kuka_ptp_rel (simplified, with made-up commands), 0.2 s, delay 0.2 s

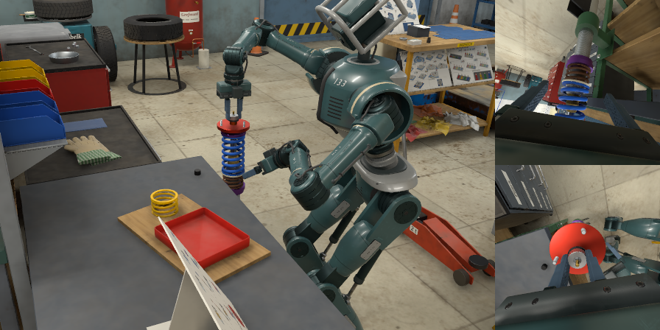R joints 117 42 -107 111 -72 85 145, 415 -160 980, 1 -1 -100, -98 -18 -1, 30. L joints 57 26 -99 125 5 -59 66, 345 -78 804, 51 -63 -59, 78 63 0, 105. Torso joints 331. Base. Camera 680 1502 1602, -17 -88 -43, -98 18 2

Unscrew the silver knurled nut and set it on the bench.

R: PTP_REL {A1 -2.17, A2 0.30, A3 2.65, A4 -0.14, A5 -1.03, A6 1.71, A7 -23.49}
R: GRIP(20.8)
